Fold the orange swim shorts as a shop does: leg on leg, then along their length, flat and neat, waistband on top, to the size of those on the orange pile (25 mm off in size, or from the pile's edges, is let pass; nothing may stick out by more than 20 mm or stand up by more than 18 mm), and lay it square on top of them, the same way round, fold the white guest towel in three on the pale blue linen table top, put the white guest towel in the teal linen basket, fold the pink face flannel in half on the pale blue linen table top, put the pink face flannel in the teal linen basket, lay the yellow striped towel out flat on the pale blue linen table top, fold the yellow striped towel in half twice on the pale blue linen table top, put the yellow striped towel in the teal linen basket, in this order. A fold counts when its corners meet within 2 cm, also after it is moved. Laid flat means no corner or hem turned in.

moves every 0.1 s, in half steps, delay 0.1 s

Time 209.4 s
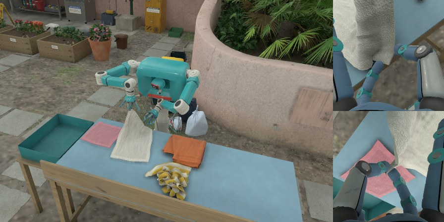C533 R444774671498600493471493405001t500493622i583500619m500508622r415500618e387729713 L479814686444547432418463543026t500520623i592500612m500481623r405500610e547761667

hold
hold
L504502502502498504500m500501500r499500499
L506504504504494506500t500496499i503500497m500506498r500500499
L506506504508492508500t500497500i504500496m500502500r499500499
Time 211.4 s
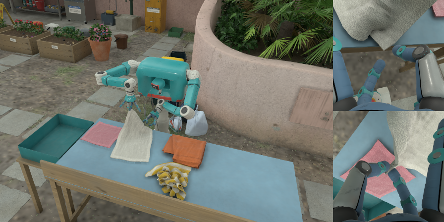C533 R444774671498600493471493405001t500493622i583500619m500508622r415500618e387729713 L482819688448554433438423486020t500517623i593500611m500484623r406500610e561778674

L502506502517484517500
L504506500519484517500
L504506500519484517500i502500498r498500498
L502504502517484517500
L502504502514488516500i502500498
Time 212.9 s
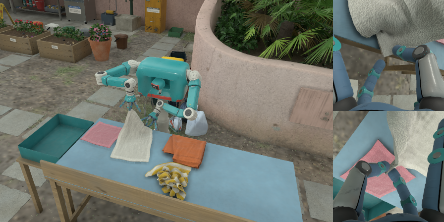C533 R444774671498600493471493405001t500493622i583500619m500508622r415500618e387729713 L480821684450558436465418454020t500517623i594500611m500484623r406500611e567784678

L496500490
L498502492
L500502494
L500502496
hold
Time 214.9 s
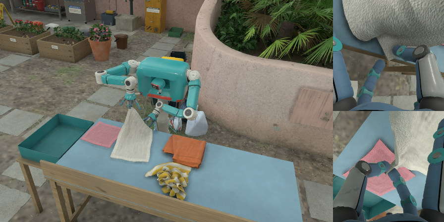C533 R445770672498600493471493405001t500493622i583500619m500508622r415500618e387727713 L478822682450558436465418455020t500517623i593500611m500483623r406500611e567784678

hold
hold
R504500500
hold
hold
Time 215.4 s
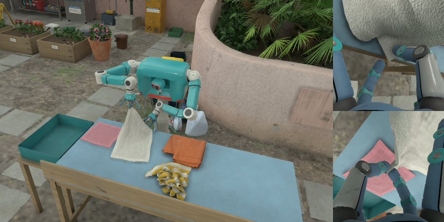C533 R445770672498600493471493405001t500493622i583500619m500508622r415500618e387727713 L478822682450558435465418455020t500517623i593500611m500483623r406500611e567784678

hold
hold
Lm500501500
L500500500t500499500m500503499
L500496498t500494498i502500499m500509496r499500499
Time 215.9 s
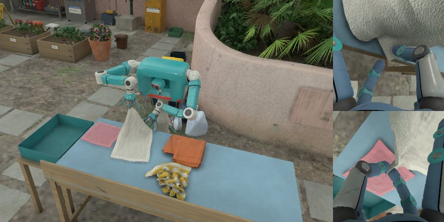C533 R445770672498600493471493405001t500493622i583500619m500508622r415500618e387727713 L478822682450558435465418455020t500517623i593500611m500483623r406500611e567784678

L500494498t500499500i503500497m500502499r498500498
L500496496t500495498i501500499m500507497r499500499
L500498496t500500501i502500498m500498502r497500497
L500498494t500497499i500500501m500503499r497500498
L500498494t500501501i501500499m500496502r496500497
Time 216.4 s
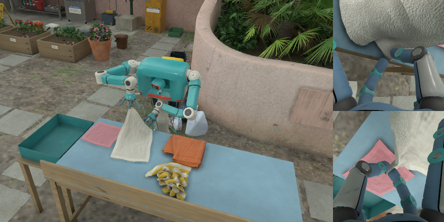C533 R445770672498600493471493405001t500493622i583500619m500508622r415500618e387727713 L478821681450558435465418455009t500512622i595500609m500490621r407500612e566783677

L500498494t500501501
L500498494i501500499m500497502
L500500494
Li503500497
hold
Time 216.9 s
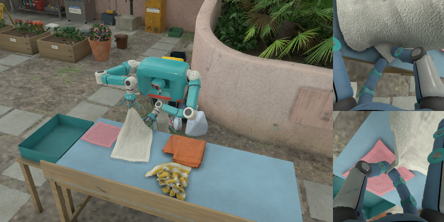C533 R445770672498600493471493405001t500493622i583500619m500508622r415500618e387727713 L477820679450558436465418455013t500513623i595500610m500487623r405500610e566782676

Lm500498501
Li502500498
Lt500496500i502500498m500503501
Lt500495500m500504500
Lt500495500i502500498m500505500
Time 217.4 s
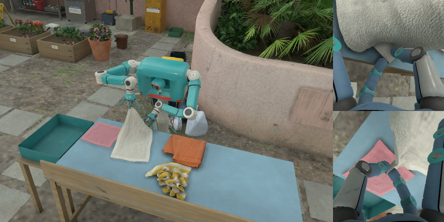C533 R445770672498600493471493405001t500493622i583500619m500508622r415500618e387727713 L477820679450558435465418455011t500513623i594500610m500488623r405500610e566782676

Lt500495500m500506500
Lt500495500m500505500
Lt500495500m500506501
Lt500495500m500507502
Lt500494499m500508500
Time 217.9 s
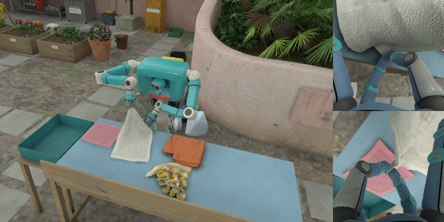C533 R445770672498600493471493405001t500493622i583500619m500508622r415500618e387727713 L477820679450558435465418455000t500505624i594500611m500494624r405500610e566782676

Lt500495497m500509496r499500499
L502502500t500487492i500500499m500522489r501500500
Lt500479485i498500502m500534477r503500502
Lt500475481i496500503m500541468r505500504
Li496500503m500541467r504500503
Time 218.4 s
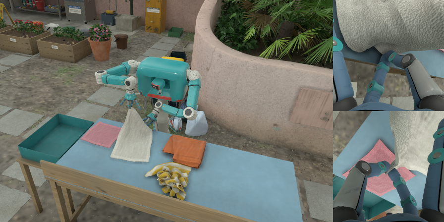C533 R445770672498600493471493405001t500493622i583500619m500508622r415500618e387727713 L477821679450558436465418455000t500504624i592500612m500497627r408500612e566782676

Li495500503r503500502
L502502500i494500504r502500501
Li494500504r501500500
Li494500503
Li496500503
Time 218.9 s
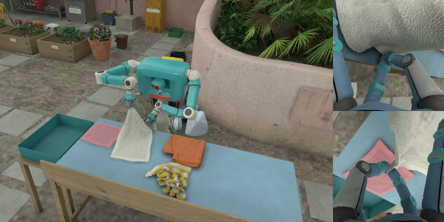C533 R445770672498600493471493405001t500493622i583500619m500508622r415500618e387727713 L477821678450558435465418455000t500503624i584500618m500497627r418500619e566782676

Li496500502r497500498
hold
L502502502i500500499
Li499500500
Li497500501
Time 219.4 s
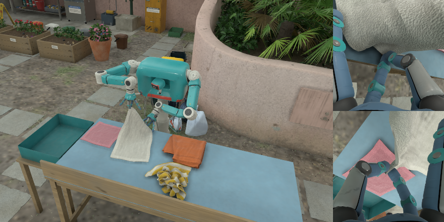C533 R445770672498600493471493405001t500493622i583500619m500508622r415500618e387727713 L477821678450558435465418455000t500503624i579500621m500497627r419500620e566782676

Li496500502
hold
hold
hold
hold
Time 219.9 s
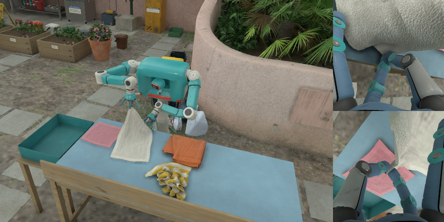C533 R445770672498600493471493405001t500493622i583500619m500508622r415500618e387727713 L477821679450558435465418455000t500503624i575500622m500497627r418500620e566782676

hold
hold
hold
hold
hold
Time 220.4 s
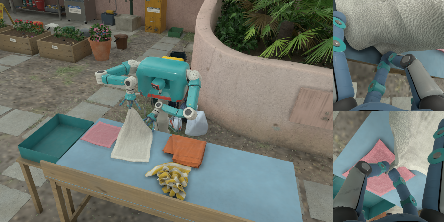C533 R445770672498600493471493405001t500493622i583500619m500508622r415500618e387727713 L477821679450558435465418455000t500503624i575500622m500497627r418500620e566782676

hold
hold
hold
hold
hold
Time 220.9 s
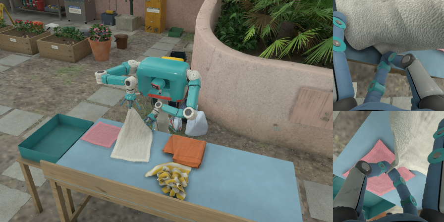C533 R445770672498600493471493405001t500493622i583500619m500508622r415500618e387727713 L477821679450558435465418455000t500503624i575500622m500497627r418500619e566782676

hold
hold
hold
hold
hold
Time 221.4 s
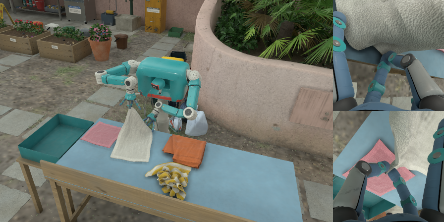C533 R445770672498600493471493405001t500493622i583500619m500508622r415500618e387727713 L477821679450558435465418455000t500503624i575500622m500497627r418500619e566782676

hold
L504502504t500479484i502500499m500536472r496500498
L506504508t500497495i510500495m500517487
L508506512t500514499i515500491m500493496r492500494
L510506514t500522501i515500490m500478497r488500491
